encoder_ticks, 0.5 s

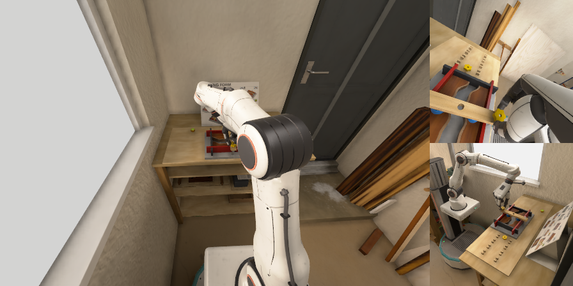R joints -17 20 84 -71 118 84, 590 30 112, 0 0 -100, -25 -97 0, 11, tips 17 44 176, 23 89 178, 9 64 89, -14 61 79, -31 60 72. Torso joints 406. Camera 27 153 601, 76 -3 -65, -4 -100 0
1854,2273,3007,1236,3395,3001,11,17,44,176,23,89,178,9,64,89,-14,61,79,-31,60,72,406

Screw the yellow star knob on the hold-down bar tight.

1857,2286,2990,1227,3422,3002,0,28,68,169,26,65,170,9,64,89,-15,61,79,-31,60,72,406
